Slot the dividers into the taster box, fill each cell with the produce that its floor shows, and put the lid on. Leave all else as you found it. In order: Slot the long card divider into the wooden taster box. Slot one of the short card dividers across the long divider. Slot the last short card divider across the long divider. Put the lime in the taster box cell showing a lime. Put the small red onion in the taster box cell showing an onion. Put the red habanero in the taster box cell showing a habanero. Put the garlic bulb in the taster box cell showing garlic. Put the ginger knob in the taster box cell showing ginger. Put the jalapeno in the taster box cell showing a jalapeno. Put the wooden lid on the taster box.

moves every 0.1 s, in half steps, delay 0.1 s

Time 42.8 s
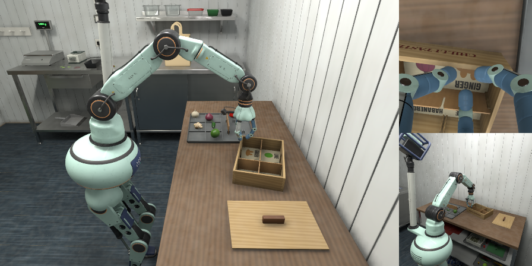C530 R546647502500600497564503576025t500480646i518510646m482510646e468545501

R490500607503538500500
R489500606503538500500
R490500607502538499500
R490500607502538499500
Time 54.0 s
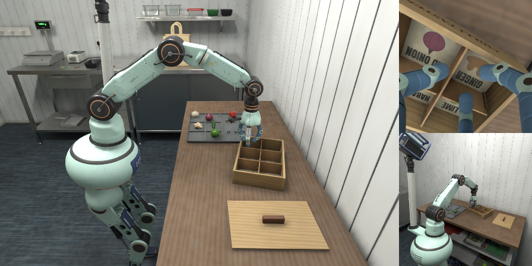C530 R551648494501600498529502596046t500466646i525515646m475515646e471549498

R443500579501508502500
R442500580501508502500
R442500580501508502500
R443500579501508502500
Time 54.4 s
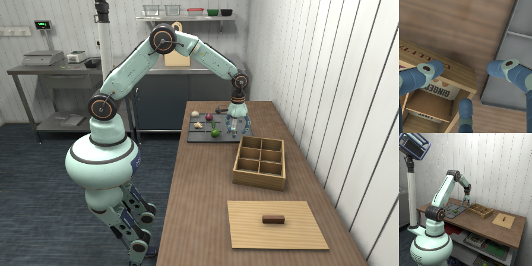C530 R538647511501600498534502594056t500464646i531518646m469518646e463540506

R442500580501508502500
R442500580501508502500
R445504575502508499500
R451512569502508499500
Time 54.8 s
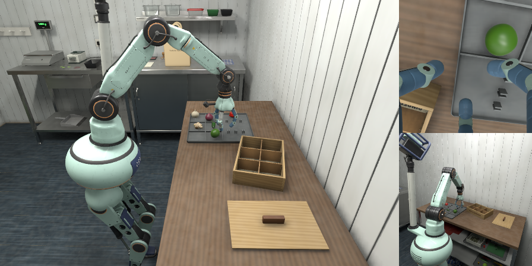C530 R527647526500600498539502592056t500464646i531518646m469518646e456534513

R466526546501506502500
R487534519501504502500
R496524505
hold
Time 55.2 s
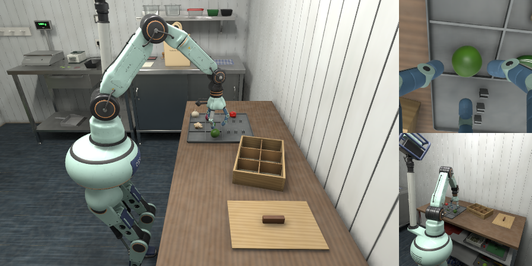C530 R518651538500600499544501590056t500464646i531518646m469518646e454533517

hold
hold
R502520499
R502540499
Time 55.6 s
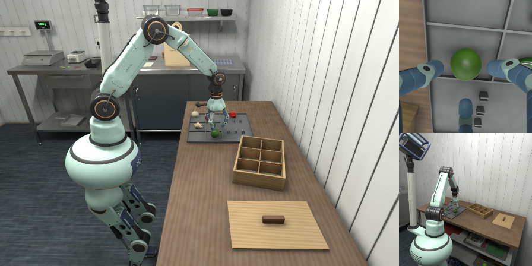C530 R518652538500600499544501590056t500464646i531518646m469518646e455534517

R502546499501500502500
R500538500
R500522500
hold
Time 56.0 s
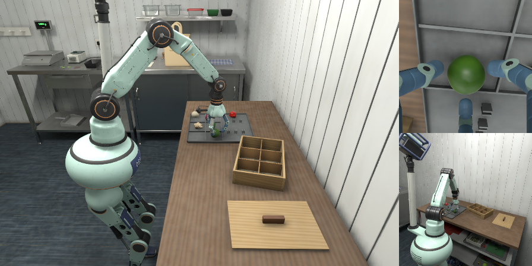C530 R518661538499600499545501590056t500464646i531518646m469518646e459538518

hold
hold
R500500500t500504500i496498500m504498500
hold
Rt500504500i496498500m504498500
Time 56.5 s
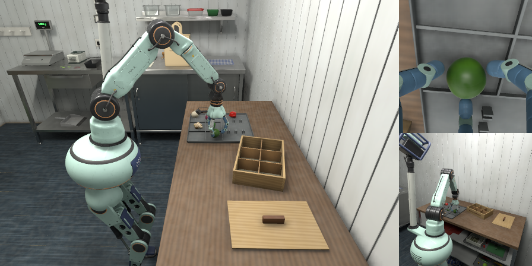C530 R518662538499600499545501590053t500465646i530517646m470517646e460538518

Rt500504500i496498500m504498500
Rt500504500i496498500m504498500
Rt500504500i496498500m503498500
Rt500499500i501500500m503497500
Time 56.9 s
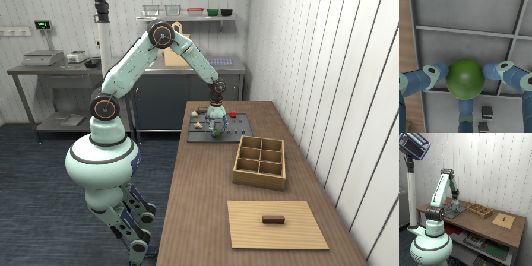C530 R518662538499600499544501590044t500469646i526516646m474515646e460538518

Rt500501499i498498499m502498499
Rt500505499i494495498m506496498
Rt500508498i491495497m507496497
hold
hold
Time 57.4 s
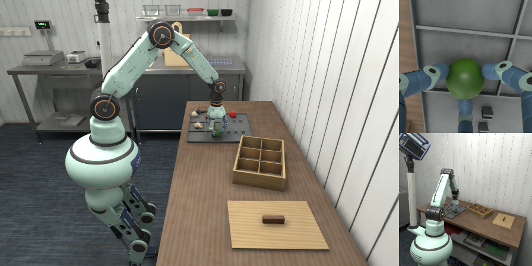C530 R518662538499600499544501590041t500470646i525515646m476514646e460538518

R500472500t500506498
R502442499
R510420490502504499500
R524418478500512497500
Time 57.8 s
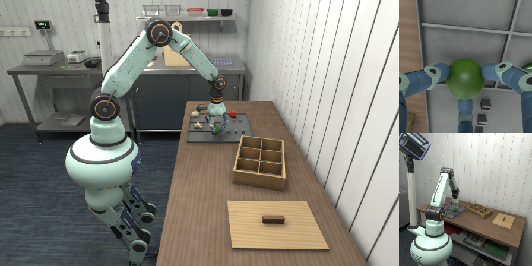C530 R518658538500600499545501590041t500471646i525515646m476514646e457535517

R548442457500522497500
R571472441500530497500
R580494434502534496500
R582500432502534496500
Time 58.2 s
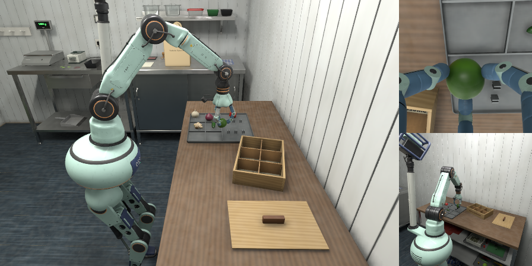C530 R528643530502600500557499582041t500471646i525515646m476514646e456534513

R581502431501534494500
R581502431499534496500
R579500432499534496500
R582500432500534493500
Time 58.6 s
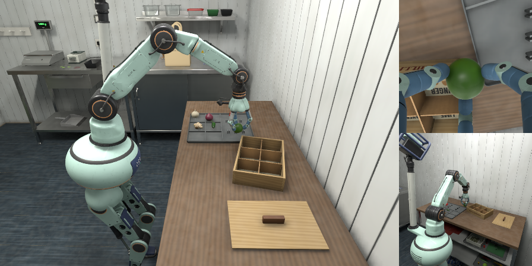C530 R546643515504600501576496565041t500471646i525515646m476514646e466542507

R580502434500534493500
R579502435498534494500
R579502435498534494500
R574500438498532494500i493494497m507497497
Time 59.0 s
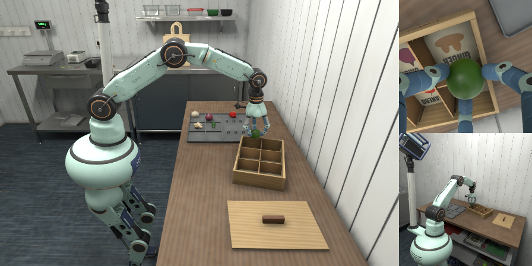C530 R564644501508600499590493543041t500471646i525515646m476514646e476555501

R560500450498522494500
R545500463499514496500
R523498481499508498500
hold
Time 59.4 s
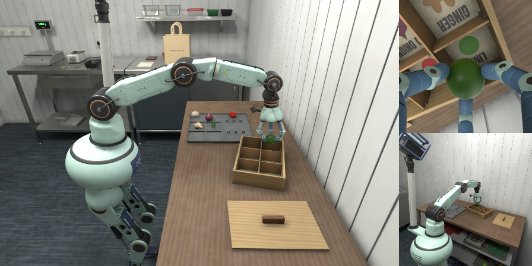C530 R577644490510599497596491526041t500471646i525514646m477514646e484573496

R501498502
hold
R500504500
R501518502
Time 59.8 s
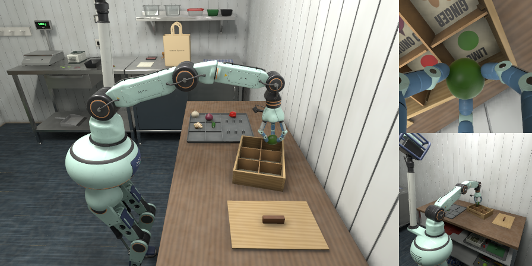C530 R578644489510599496596491525041t500471646i525514646m477514645e485575496

R502534503
R502544503i492496497m506496498
R501544502
R500536500
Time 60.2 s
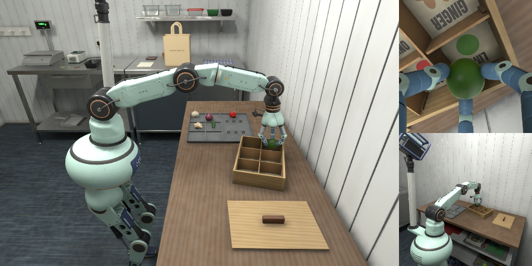C530 R578650489510599496596491525041t500471646i525514646m477514646e486577496

R500524500
R500518500
R500516500
R500510500
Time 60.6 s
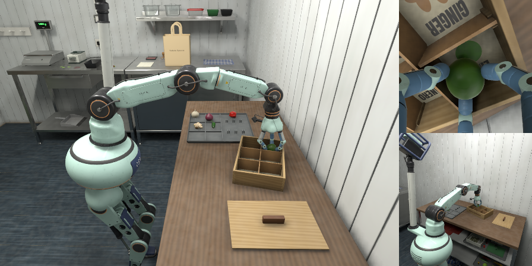C530 R578656489510599496596491525041t500471646i525515646m476514646e486579496

R500504500
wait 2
Rt500505499i495497499m505498499
R498492501t500502500i498499500m502499500
R498468504t500499500i501500500m499500500
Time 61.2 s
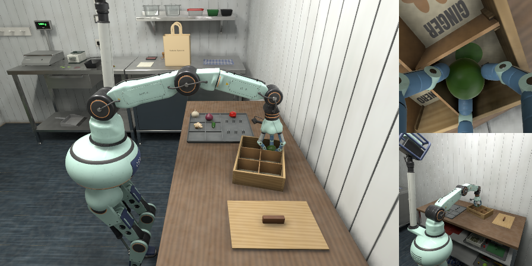C530 R578658489510599496596491525041t500471646i525515646m476514646e487580496

R492446510t500497500i503501500m497501500
R473446538t500496500i503502500m497502500
R455460568501500502500
R443476586t500498500i502501500m497502500
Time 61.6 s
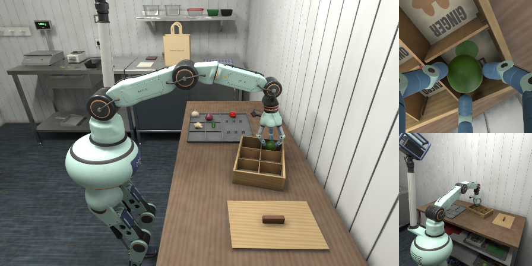C530 R576649493511599496596491525046t500468647i527516646m474515646e484571498

R441492590501500504500
R440500589t500499500i502500500
R440502589502500503500
R440500591502500503500
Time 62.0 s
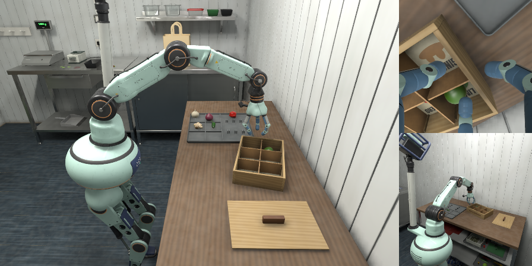C530 R563646512509600496597492525051t500466647i529517647m471517646e476555507

R440500591501500504500m499500500
R441500590501500504500
R441500590
R440500591502500503500
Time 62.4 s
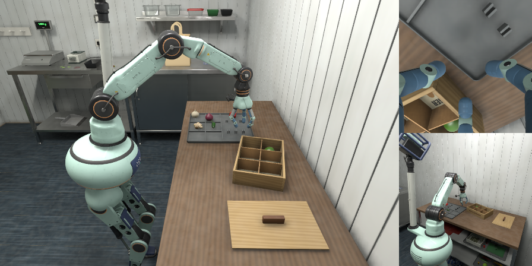C530 R550646532507600497597494525053t500466647i530517647m470517646e469547516

R440498591
R440500589502502503500
R440500589501502504500
R441500590501500504500
